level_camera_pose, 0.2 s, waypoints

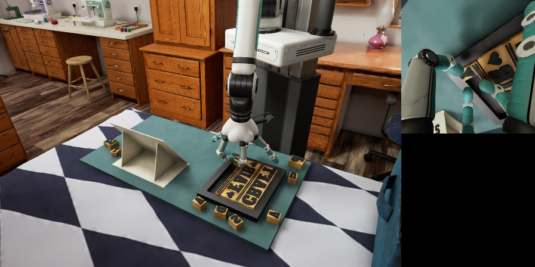R 101 522 708, 0 100 7, -53 6 -84, 34, tips 0 -24 133, 107 -35 134, 16 21 133, -15 19 133, -109 -35 133. Base. Camera 567, -2 52 86, 100 4 0
R525630427500600507447506416034t500500500i500500500m500500500r500500500l500500500 B500500500

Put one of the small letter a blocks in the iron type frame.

R523627425501600507446506416034i505498495m499499500l497499497
